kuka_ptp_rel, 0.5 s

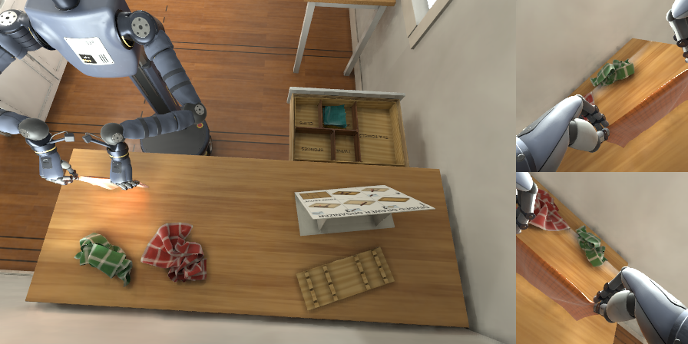R joints 87 37 -94 111 48 -76 79, 560 -100 300, 3 0 -100, 100 1 3, 0, tips 14 36 126, 22 49 125, 4 49 126, -12 47 121, -27 49 110. L joints 51 29 -45 108 33 -91 40, 576 117 300, 2 0 -100, -99 16 -2, 0, tips 16 -42 123, 21 -57 125, 5 -55 125, -13 -52 122, -28 -54 109. Torso joints 745. Base. Camera 839 608 1202, -30 2 -95, 2 100 1

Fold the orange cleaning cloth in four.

R: PTP_REL {A1 -3.35, A2 -0.47, A3 -1.37, A4 1.60, A5 -4.48, A6 -0.04, A7 3.25}
R: GRIP(0.4)
L: PTP_REL {A1 -4.40, A2 2.01, A3 -0.59, A4 2.28, A5 -2.15, A6 2.75, A7 0.90}
L: GRIP(0.1)
